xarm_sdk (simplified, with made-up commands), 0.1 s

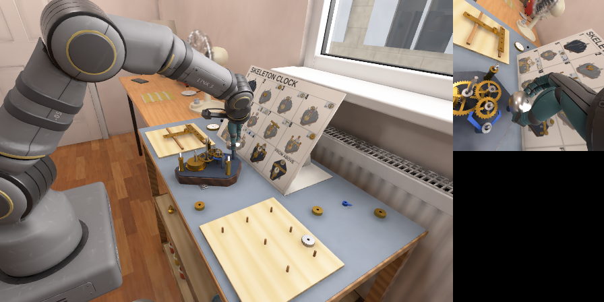R 554 119 87, 0 0 -100, 61 80 0, 43, tips 13 8 105, 20 64 105, 5 63 106. Base. Camera 220 -437 428, 42 76 -50, 88 -48 1
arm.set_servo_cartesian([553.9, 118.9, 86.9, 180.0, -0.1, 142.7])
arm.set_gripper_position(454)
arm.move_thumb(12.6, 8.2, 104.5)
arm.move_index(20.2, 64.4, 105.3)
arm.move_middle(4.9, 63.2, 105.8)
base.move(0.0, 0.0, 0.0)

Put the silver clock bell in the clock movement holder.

arm.set_servo_cartesian([553.9, 119.3, 84.6, 179.9, -0.1, 142.7])
arm.set_gripper_position(296)
arm.move_thumb(12.5, 14.3, 103.8)
arm.move_index(19.9, 61.3, 105.0)
arm.move_middle(4.9, 60.2, 105.2)
